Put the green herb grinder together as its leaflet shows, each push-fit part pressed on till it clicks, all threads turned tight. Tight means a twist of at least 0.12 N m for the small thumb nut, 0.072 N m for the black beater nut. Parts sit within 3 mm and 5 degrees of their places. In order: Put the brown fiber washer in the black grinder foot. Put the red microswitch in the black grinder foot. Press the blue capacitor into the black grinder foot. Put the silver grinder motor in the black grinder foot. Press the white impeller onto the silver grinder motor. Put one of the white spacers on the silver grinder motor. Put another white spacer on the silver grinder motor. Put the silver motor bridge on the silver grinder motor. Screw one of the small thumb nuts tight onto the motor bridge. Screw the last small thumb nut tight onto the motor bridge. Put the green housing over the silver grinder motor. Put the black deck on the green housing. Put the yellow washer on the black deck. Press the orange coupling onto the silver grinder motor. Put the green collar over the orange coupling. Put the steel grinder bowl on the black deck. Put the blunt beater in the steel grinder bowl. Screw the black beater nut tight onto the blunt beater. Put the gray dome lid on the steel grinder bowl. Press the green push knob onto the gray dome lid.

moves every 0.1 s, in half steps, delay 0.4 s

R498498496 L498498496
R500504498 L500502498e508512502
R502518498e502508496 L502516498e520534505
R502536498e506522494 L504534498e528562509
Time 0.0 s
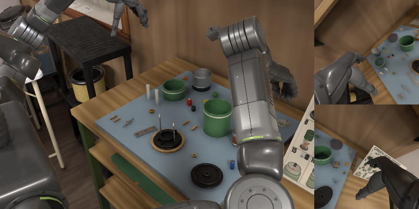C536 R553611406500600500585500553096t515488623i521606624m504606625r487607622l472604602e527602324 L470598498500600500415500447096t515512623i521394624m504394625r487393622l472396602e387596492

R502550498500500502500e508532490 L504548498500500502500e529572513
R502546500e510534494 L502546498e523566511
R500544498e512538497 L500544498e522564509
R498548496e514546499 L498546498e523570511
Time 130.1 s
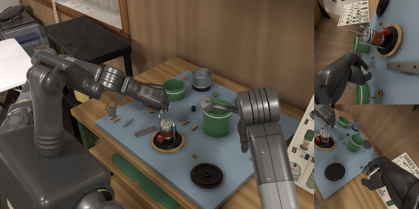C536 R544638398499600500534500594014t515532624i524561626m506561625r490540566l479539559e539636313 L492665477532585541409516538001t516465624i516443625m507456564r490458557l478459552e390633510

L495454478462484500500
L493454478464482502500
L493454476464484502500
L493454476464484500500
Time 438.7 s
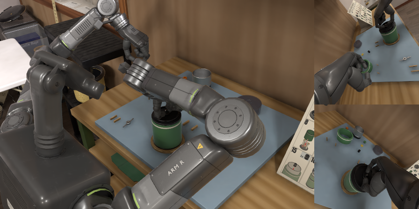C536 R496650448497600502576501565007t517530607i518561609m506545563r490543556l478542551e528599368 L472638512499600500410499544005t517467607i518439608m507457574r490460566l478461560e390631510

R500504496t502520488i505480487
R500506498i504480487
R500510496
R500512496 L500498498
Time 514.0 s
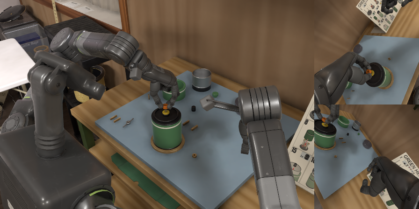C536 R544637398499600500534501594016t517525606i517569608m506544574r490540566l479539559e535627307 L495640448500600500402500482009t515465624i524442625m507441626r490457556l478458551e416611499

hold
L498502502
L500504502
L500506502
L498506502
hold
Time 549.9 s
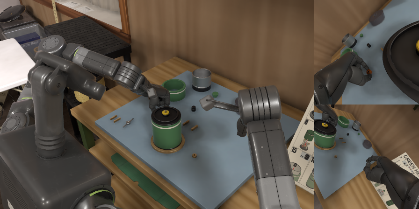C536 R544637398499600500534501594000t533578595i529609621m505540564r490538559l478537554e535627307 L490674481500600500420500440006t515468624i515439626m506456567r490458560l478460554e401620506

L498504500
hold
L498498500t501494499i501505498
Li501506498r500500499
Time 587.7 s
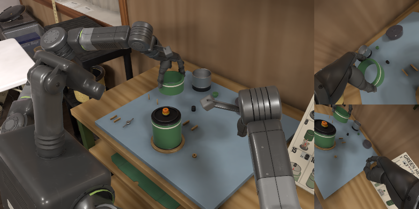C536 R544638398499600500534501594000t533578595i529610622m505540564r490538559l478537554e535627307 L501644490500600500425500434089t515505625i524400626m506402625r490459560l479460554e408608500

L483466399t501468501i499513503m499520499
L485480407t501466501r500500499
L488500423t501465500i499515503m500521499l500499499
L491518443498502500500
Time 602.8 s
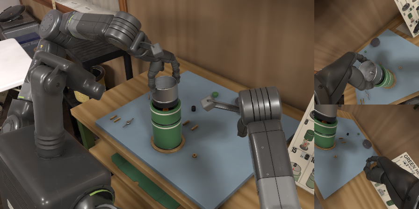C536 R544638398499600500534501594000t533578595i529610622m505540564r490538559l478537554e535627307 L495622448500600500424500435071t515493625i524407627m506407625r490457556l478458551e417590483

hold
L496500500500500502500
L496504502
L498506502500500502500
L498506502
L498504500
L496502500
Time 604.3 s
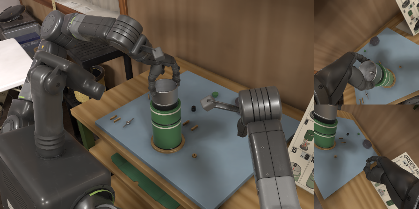C536 R544638398499600500534501594000t533578595i529610622m505540564r490538559l478537554e535627307 L495625448499600500424499435071t515493625i524407627m506407625r490457556l478458551e418591484

hold
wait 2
L496510500
L496526500
L496536502
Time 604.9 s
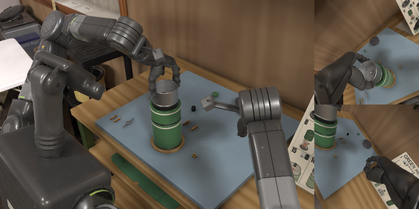C536 R544638398499600500534501594000t533578595i529610622m505540564r490538559l478537554e535627307 L495625448499600500424499435071t516493625i524407627m506407625r490457556l478458551e418591484

L498534502
L498526500
L496516500
L496506500
hold
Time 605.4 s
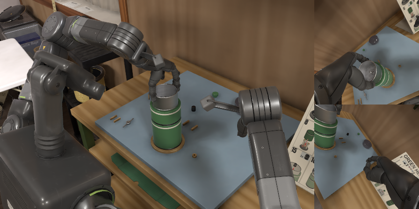C536 R544638398499600500534501594000t533578595i529610622m505540564r490538559l478537554e535627307 L495631448499600500424499435071t516492625i524407627m506407625r490457556l478458551e419593486

hold
Lt500483499i499505501m500512500
Lt499500500i500501500m500501500
Lt500501500i500499500m500499500
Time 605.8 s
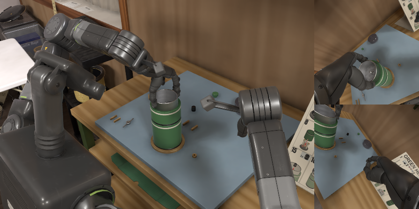C536 R544638398499600500534501594000t533578595i529610622m505540564r490538559l478537554e535627307 L495634448499600500424499435071t516492625i524407627m506407625r490457556l478458551e419594487

Lt500501500i500498500m500498500
Lt500501500i500498500m500498500
Lt500501500i500498500m500498500
Lt500508500i500495499m500496500r500502504l501502502
Lt500509500i500492498m500498500l500501502
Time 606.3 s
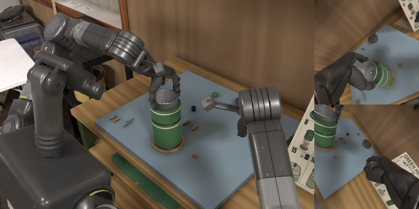C536 R544638398499600500534501594000t533578595i529610622m505540564r490538559l478537554e535627307 L495634448499600500424499435076t516496625i524404627m506405625r490457556l478458551e419594487

L498492500t500506500i500492498r500502507l500501504
L498480500t500501500l500501503
L496470500i500499500r500500504l501502504
L496466500r500500502l501501503
L496472500i500503501r500500502l501501504e494488492
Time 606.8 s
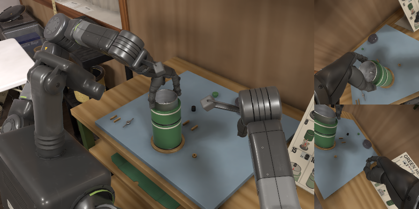C536 R544638398499600500534501594000t533578595i529610622m505540564r490538559l478537554e535627307 L495634448499600500424499435088t515503625i524399626m506402625r490459559l478459552e419594487

Li500503501l500500502
Li500503500r500500501
Li500503500l500500501
Li500503499
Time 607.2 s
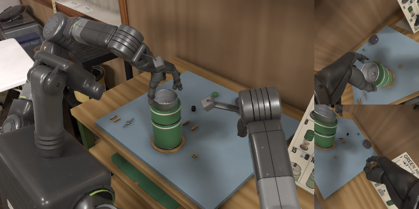C536 R544638398499600500534501594000t533578595i529610622m505540564r490538559l478537554e535627307 L495629448499600500424499435090t515504625i524396625m506402625r490459565l479461557e418592485

Li501497498
Lt499501500i499496498m499507499
Lt499503500i496494499m498528492
Lt500506499i494494499m499547471
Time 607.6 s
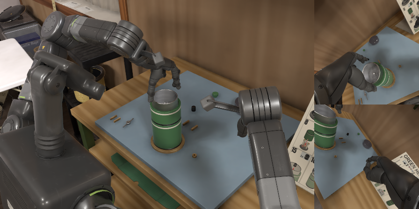C536 R544638398499600500534501594000t533578595i529610622m505540564r490538559l478537554e535627307 L495628448499600500424499435086t515504625i523404627m506402625r490460566l479461560e418592485

Lt500506498i493496498m501542456
Lt500505499m502523464
Lt500503499
Lm500502493
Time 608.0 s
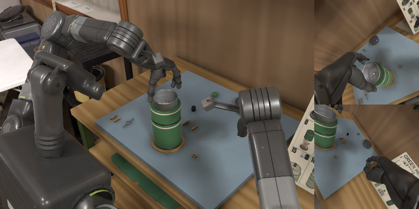C536 R544638398499600500534501594000t533578595i529610622m505540564r490538559l478537554e535627307 L495628448499600500424499435084t515506625i522399625m505414623r490460566l479461560e418592485

Lm500500495
hold
hold
hold
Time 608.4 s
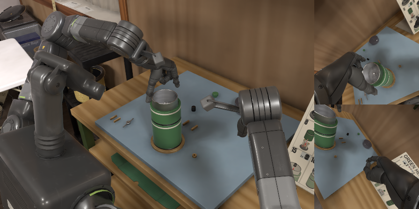C536 R544638398499600500534501594000t533578595i529610622m505540564r490538559l478537554e535627307 L495628448499600500424499435070t515512623i515399625m506457578r490460566l479461560e418592485

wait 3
L494488504500506500500t500493501i500501500
L488478507500512500500t500487501i500507500
L477480515500516500500t500486500i500509500
L469490525500516500500t500488495i500508498
L458502532500518500500t500488488i500509490
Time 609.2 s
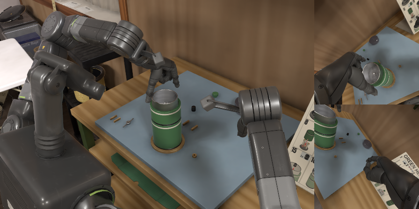C536 R544638398499600500534501594000t533578595i529610622m505540564r490538559l478537554e535627307 L495628448499600500424499435069t515512623i515399625m506457574r490460566l479461560e418592485

L452512538500518498500t501488484i501512482
L446526541500518498500t501490488i501510485
L444534543500516500500t501489493i501509492e434542543
L446542543500516500500t501490498i501510499e428546541
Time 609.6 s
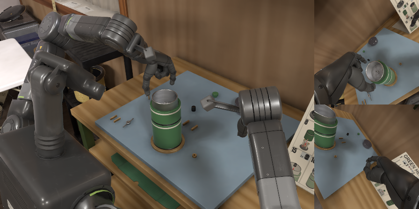C536 R544638398499600500534501594000t533578595i529610622m505540564r490538559l478537554e535627307 L491625451499600500418499442048t515496623i515410625m506457574r490460566l479461560e414594488

L448546542500514500500t501495500i501505500
L450552540498514500500t500499500i501505500
L452554538498514500500i501504500
L454558536500514500500i500504500
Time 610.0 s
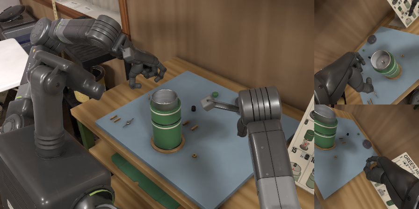C536 R544638398499600500534501594000t533578595i529610622m505540564r490538559l478537554e535627307 L480631460500600501411500454024t516480607i516426608m506457574r490460566l479461560e398604499

L456562532500512500500t501497500
L461566528500512500500
R498498500 L467568526500512500500t500495499i501505498m500500499r500500499l500500499
L473572523500514500500t500499500i500500499m500499500r500500501l501500500e444546501
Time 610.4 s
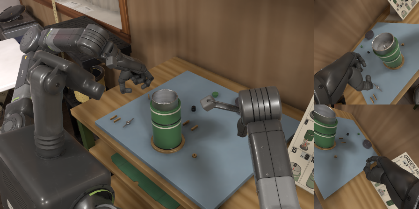C536 R544638398499600500534501594000t533578595i529610622m505540564r490538559l478537554e535628307 L471642468500600500407500463017t517477607i518433608m506457574r490460566l479461560e384616505

L477572517500514500500t500499500i500499500m500500501e454540498
L484568509500512500500m500500501
L490562506500510500500
L496552502
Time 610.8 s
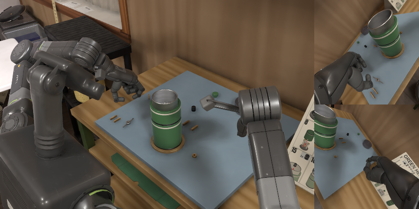C536 R544638398499600500534501594000t533578595i529610622m505540564r490538559l478537554e535628307 L463656474500600500404500472011t517472606i518436607m506457574r490460565l478461559e372627507

L498542500r500500499
L498530498
L498520500
hold
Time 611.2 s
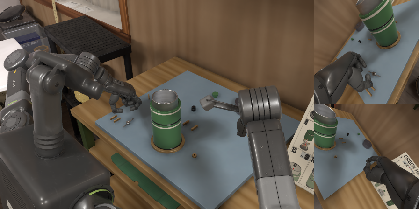C536 R544638398499600500534501594000t533578595i529610622m505540564r490538559l478537554e535627307 L461670476500600500402500480012t517472606i518434608m506457574r490460567l479461560e367634507

hold
L498498498
hold
hold
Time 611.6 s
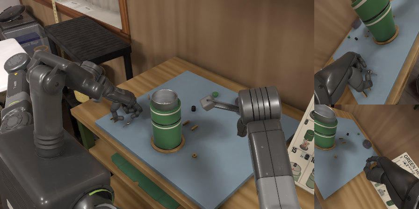C536 R544638398499600500534501594000t533578595i529610622m505540564r490538559l478537554e535627307 L461676476500600500402500480012t517472606i518434608m506457574r490460566l479461560e366636507

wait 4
L500498500
hold
hold
hold
L498502498
L498504498500502500500
L498508500
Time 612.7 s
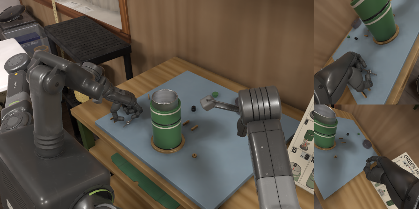C536 R544638398499600500534501594000t533578595i529610622m505540564r490538559l478537554e535627307 L461676476500600500402500480012t517472606i518434608m506457574r490460566l479461560e367636507

L498510500
L498510500
L498510500
L498508500
L498506498
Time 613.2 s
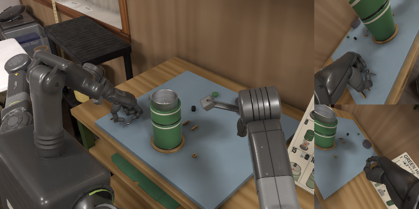C536 R544638398499600500534501594000t533578595i529610622m505540564r490538559l478537554e535627307 L461678476500600500402500481012t517472606i518434608m506457574r490460566l479461560e366636507

L498504498
L498504498
L498504500
L498504500
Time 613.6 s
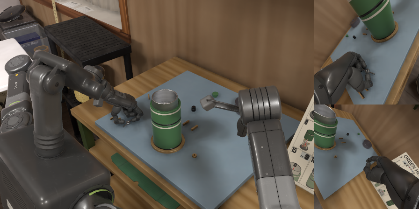C536 R544638398499600500534501594000t533578595i529610622m505540564r490538559l478537554e535627307 L461679476500600500402500481012t517472606i518434608m506457574r490460566l479461560e366637507

hold
L498504498
hold
L498498500i499499501
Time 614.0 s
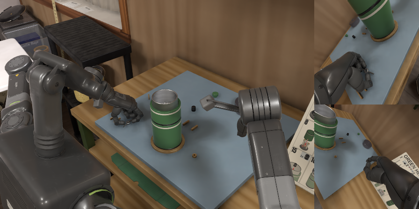C536 R544638398499600500534501594000t533578595i529610622m505540564r490538559l478537554e535627307 L461680476500600500402500481012t517472606i518434607m506457574r490460566l479461560e366637507

hold
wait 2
Li499498501
hold
Lt500497500i500502501
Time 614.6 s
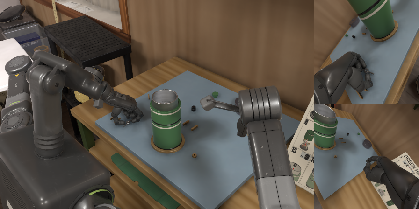C536 R544638398499600500534501594000t533578595i529610622m505540564r490538559l478537554e535627307 L461681476500600500402500481012t517472606i517435607m506457574r490460566l479461560e366638507

Lt500495500i500504500
Li500505500
L498500498t500497500i501505500
Li500505500
Lt500498500i501505500
Lt500501499i500501499m500500499l500500499
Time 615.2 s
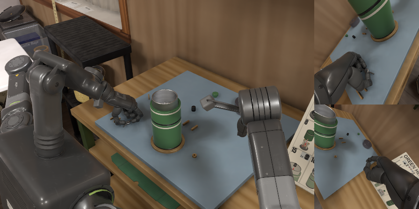C536 R544638398499600500534501594000t533578595i529610622m505540564r490538559l478537554e535627307 L461680476500600500402500481006t517468606i518437608m506457574r490460566l479461560e366638507

Lt501498498i501503498m500500497r500500498l500500498
Lt501496497i501505497r500500497l500500497
Li501504498m500500497r500500497
Lt500495498i501506498m500500497r500500497l501500497
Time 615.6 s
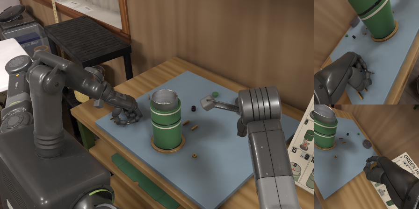C536 R544638398499600500534501594000t533578595i529610622m505540564r490538559l478537554e535627307 L461680476500600500402500481005t517468607i518440608m506457574r490460566l479461560e366638507

Lm500500497r500500497
Lm500500497r500500497l501499498
Lt500495498m500500497r500500497l500500498
L498496500
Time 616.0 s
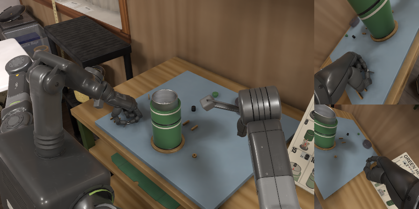C536 R544638398499600500534501594000t533578595i529610622m505540564r490538559l478537554e535627307 L461681476500600500402500481003t518467605i519440607m506456571r490460563l479461557e366638507

L498492498m500500497r500499497l500500498
L498488500
L498482498
L500478500i501507497m500499498r499499499l500499499
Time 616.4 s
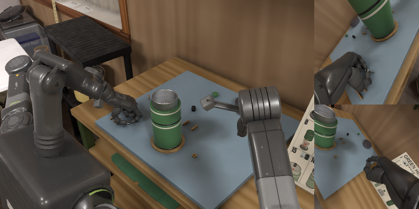C536 R544638398499600500534501594000t533578595i529610622m505540564r490538559l478537554e535627307 L461680476500600500402500481003t518466606i519440608m506456567r490460559l479461554e366638507

L502474500500496500500
L518468505500494500500
L544456510500490500500r500498499l500499499
L571454515500488500500
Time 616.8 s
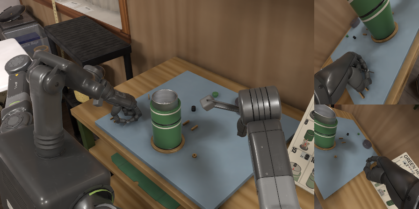C536 R544638398499600500534501594000t533578595i529610622m505540564r490538559l478537554e535627307 L461678476500600500402500481003t518466606i518441608m506456564r490459557l479460552e366637507

L595458521500488500500
L609468525500488500500e608468503
L613476526502488498500e604470497
L613484526502488498500
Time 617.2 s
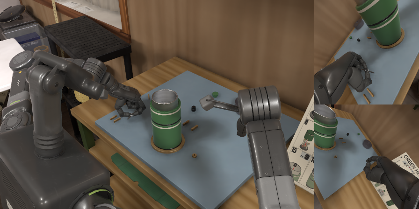C536 R544638398499600500534501594000t533578595i529610622m505540564r490538559l478537554e535627307 L469670478500600500403500475004t518466606i518441608m506455563r490457556l478459551e376632509

L615492526500490498500
L613500528500490498500
L609508527500488498500
L595516525502488498500e581502476
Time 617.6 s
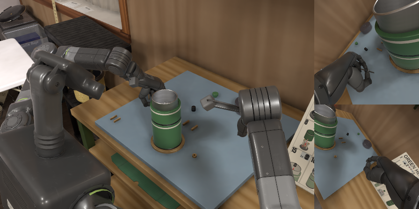C536 R544638398499600500534501594000t533578595i529610622m505540564r490538559l478537554e535627307 L492665483499600500406499467004t518466606i518441608m506455563r490457556l478459551e397627509

L575526520502488498500
L549530514502490498500
L522532507500492498500
L504524504
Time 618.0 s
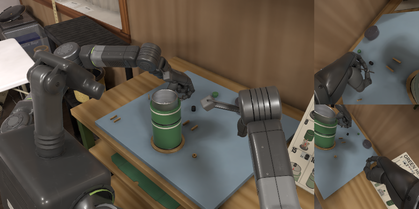C536 R545638398499600500534501594000t533578595i529610622m505540564r490538559l478537554e535627307 L514667488499600499408499460004t518466606i518441608m506455563r490457556l478459551e417627504

hold
hold
hold
hold
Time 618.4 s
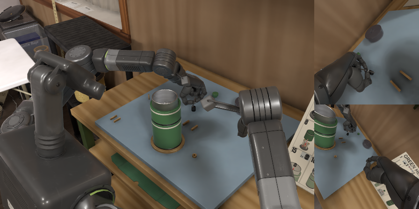C536 R545638398499600500534501594000t533578595i529610622m505540564r490538559l478537554e535627307 L521673490500600499411499455004t518466606i518441608m506455563r490457556l478459551e423630503

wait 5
L498502500
L498506502
L496508502
L496508500
L498506500
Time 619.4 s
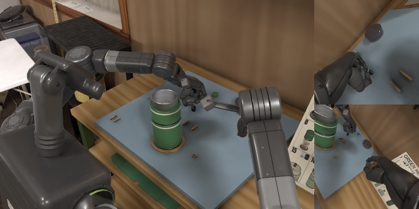C536 R544638398499600500534501594000t533578595i529610622m505540564r490538559l478537554e535627307 L521673490500600500411500455004t518466606i518441608m506455563r490457556l478459551e423630503

L498504500t500496499i501507496l500499500
L498502500
L496502500
hold
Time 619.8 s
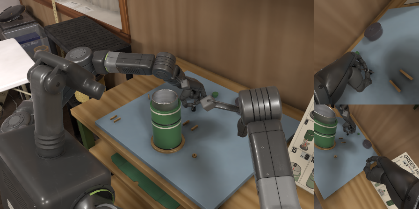C536 R544638398499600500534501594000t533578595i529610622m505540564r490538559l478537554e535627307 L521675490500600499411500455004t518466606i518441608m506455563r490457556l478459551e423631503

hold
hold
Lt500497499i501503498
L498498500t500499500i500501500
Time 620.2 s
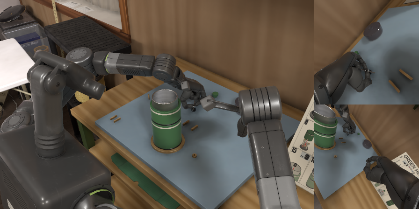C536 R544638398499600500534501594000t533578595i529610622m505540564r490538559l478537554e535627307 L521676490500600500411500455004t518467607i518441608m506455563r490457556l478458551e423631503

Lt500501500i500499500
L498496500t500502500i500498500
L498484500t500503500i500498500
L498472500t500503500i500497500
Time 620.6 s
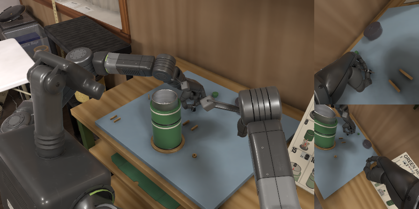C536 R544638398499600500534501594000t533578595i529610622m505540564r490538559l478537554e535627307 L521676490500600500411500455004t518467607i518441608m506455563r490457556l478458551e423631503

L498476500t500503500i499496500m500501502r500501502l500501501
Lm500501506r500502504l500501503
Lm500502507r500504505l501502506
Li500499500m500500506r500502506l501501503
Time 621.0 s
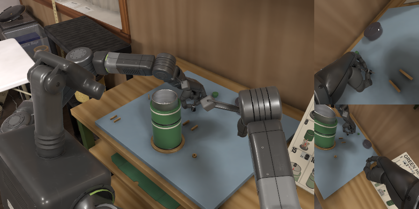C536 R545638398499600500534501594000t533578595i529610622m505540564r490538559l478537554e535627307 L521674490500600500411500455009t518470607i518438608m506455563r490457556l478458551e423630503

Lm500500505r500500504l500500502
Lt500500501i500498502r500499501
Lt500506509i498491511r500499501
Lt501521517i497476517m500499501r500500501
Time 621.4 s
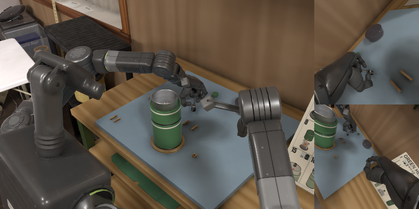C536 R544638398499600500534501594000t533578595i529610622m505540564r490538559l478537554e535627307 L521673490500600500411500455011t518472607i517435608m506457569r490460561l478460555e423630503

Lt499532515i498469513r500500502l501500501
Lt497531506i500476504m500500501r500500502l500500502
Lt497518500i501486498r500500502l500500502
Lt498509498
